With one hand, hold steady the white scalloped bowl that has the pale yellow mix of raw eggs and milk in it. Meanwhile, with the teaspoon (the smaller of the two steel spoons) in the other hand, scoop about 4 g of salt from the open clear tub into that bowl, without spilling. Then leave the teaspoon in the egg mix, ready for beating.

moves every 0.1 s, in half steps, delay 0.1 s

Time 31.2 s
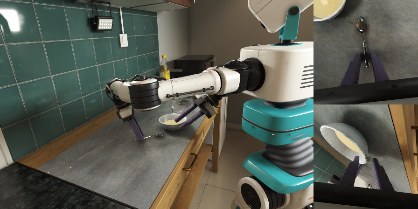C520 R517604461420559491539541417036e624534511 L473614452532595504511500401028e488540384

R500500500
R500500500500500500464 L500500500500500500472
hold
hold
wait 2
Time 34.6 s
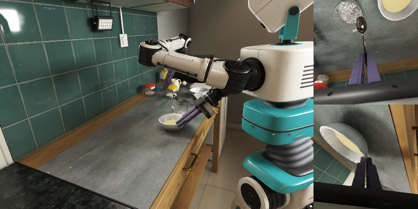C520 R517604461420559491539541417005e624534511 L507572520462590521450499413008e492518442

L519500525507508508500
L508502512503504503500
hold
L500500500
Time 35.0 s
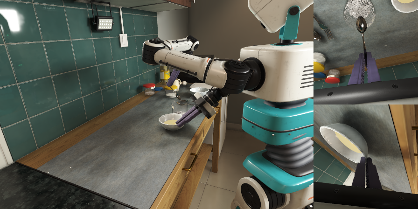C520 R517604461420559491539541417005e624534511 L511572526457585529444500417008e494517447

hold
L500500500
L499506496501500502500
L497514492504500505500
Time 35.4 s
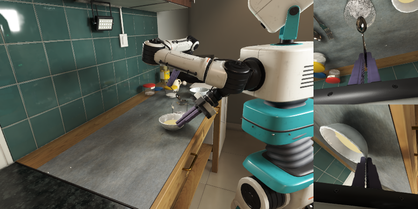C520 R517604461420559491539541417005e624534511 L511572526457585529444500417008e494517447

L496528487506500511500
L494540481509500514500
L496544480512500517500
L500544481513500519500e499512504
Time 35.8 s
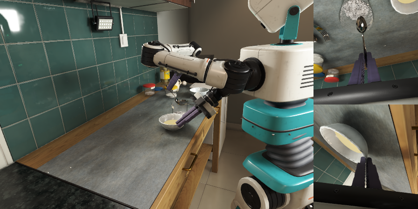C520 R517604461420559491539541417005e624534511 L510578523451581533444500417008e493520446

L506538485511500520500
L507532489510500518500
L504530494
L501526497499500498500
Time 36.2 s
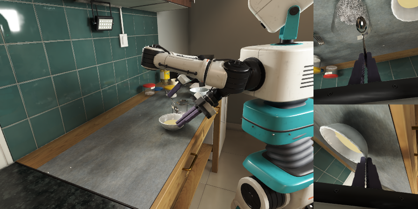C520 R517604461420559491539541417005e624534511 L511586520441570540444500417008e493523448

L501520497494498489500
L501514497491496486500
L504512494491494484500
L506510492491492484500
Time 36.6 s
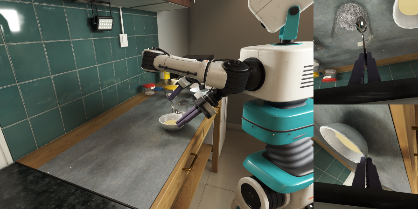C520 R517604461420559491539541417005e624534511 L511591520444574537445500416008e493525448

L505510490491488484500
L505510490491484486500
L504508488494478487500
L504506486497472491500
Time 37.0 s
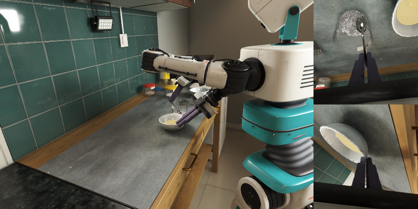C520 R517604461420559491539541417005e624534511 L512593518450582527453500412008e493526448

L504502488498466494500e515494525
L504502488499464498500
L505500490500466500500
L505500490500470500500
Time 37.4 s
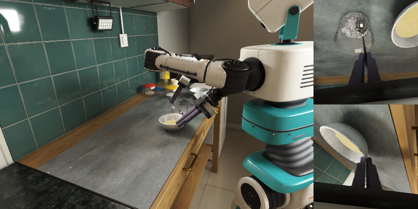C520 R517604461420559491539540417005e624534511 L513594515449585513475500403008e495525453

L504502494499478498500
L504502501499484498500
L503502503501486496500
L502502506501488496500
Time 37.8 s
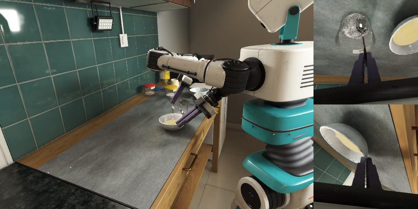C520 R517604461420559491539541417005e624534511 L514594513449586503493500400008e498526457

L503504503501492496500
L504504501500496494500
L502500499501498491500
L499498498501500489500
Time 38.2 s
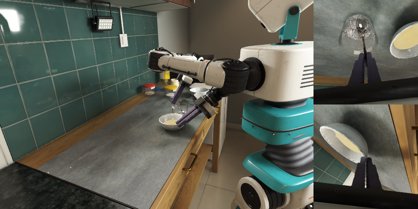C520 R517604461420559491539541417005e624534511 L515595514452588500500500400008e498527458

L497498499499500485500
L491498499500500481500
L487496500500500475500
L487496500501500470500
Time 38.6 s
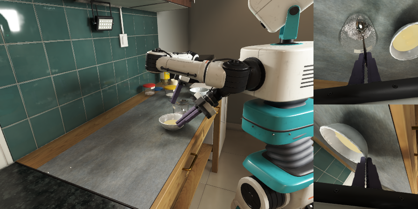C520 R517604461420559491539541417005e624534511 L514594514462592500500500400008e495528454

L487500498500500468500
L485500499501500466500
L487502500501500464500e484506463
L489504499501500464500e487512473
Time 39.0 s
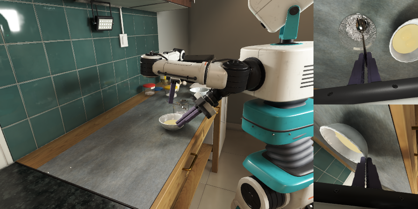C520 R517604461420559491539541417005e624534511 L511594514485599500500500400008e490530445

L490504501501500464500e489518478
L488504502501500464500e491516478
L486500503501500464500
L484490501502498468500
